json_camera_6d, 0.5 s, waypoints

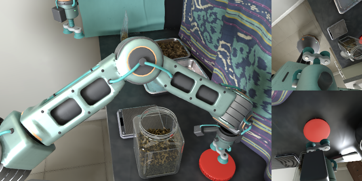R 266 200 795, 1 72 69, 28 67 -69, 40. L -192 -176 770, 1 72 69, 81 39 -43, 40. Camera 777, -1 -73 -69
{"right": {"position": [0.266, 0.200, 0.795], "rotation": [0.961, -0.196, 0.196, 0.277, 0.666, -0.693], "gripper": 0.040}, "left": {"position": [-0.192, -0.176, 0.770], "rotation": [0.581, -0.566, 0.585, 0.814, 0.393, -0.428], "gripper": 0.040}}

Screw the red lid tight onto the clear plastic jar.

{"right": {"position": [0.277, 0.245, 0.838], "rotation": [0.962, -0.194, 0.194, 0.274, 0.668, -0.692], "gripper": 0.040}, "left": {"position": [-0.193, -0.177, 0.770], "rotation": [0.580, -0.566, 0.585, 0.814, 0.392, -0.428], "gripper": 0.040}}
